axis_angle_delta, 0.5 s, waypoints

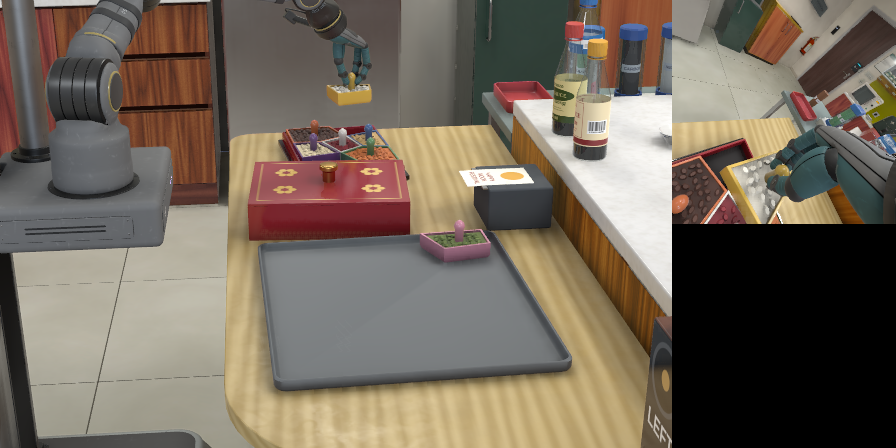R 520 369 156, 0 -1 -100, 88 48 -1, 6, tips 12 29 104, 20 47 105, 5 49 105. Base. Camera 338 -1766 745, 6 92 -39, 100 -8 -1

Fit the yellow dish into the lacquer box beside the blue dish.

position: 1.4 5.2 -6.4; rotation: 0.09 -0.01 1.00 9.3; gripper: 0.0; thumb: 0.1 0.9 -0.3; index: -0.1 -0.4 -0.1; middle: 0.0 -0.4 -0.2
base: 0.0 0.0 0.0
